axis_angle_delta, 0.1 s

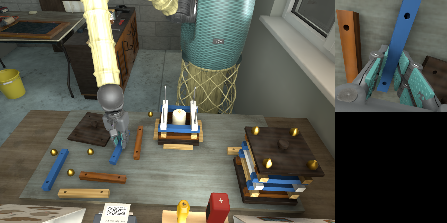R 739 -396 865, 0 0 -100, -10 -100 0, 21. Base. Camera 1261 -151 1514, -74 -8 -67, -11 99 0

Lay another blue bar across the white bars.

position: 0.0 0.0 0.7; gripper: 0.0
base: 0.0 0.0 0.0
